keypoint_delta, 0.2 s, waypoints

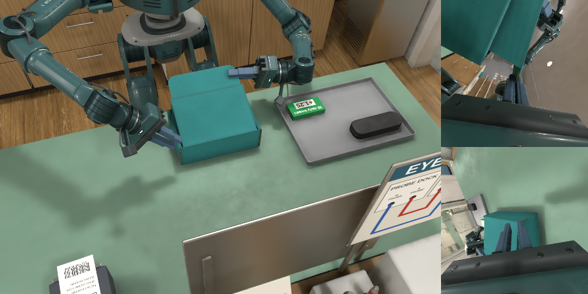R -115 814 646, 68 72 11, -69 69 -24, 14. L 34 789 869, -99 -6 -14, 10 -94 -33, 2. Base. Camera 926, 0 79 61, 100 0 0

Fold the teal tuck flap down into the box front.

R523525476505485525509489528 L499512503498511506501504499
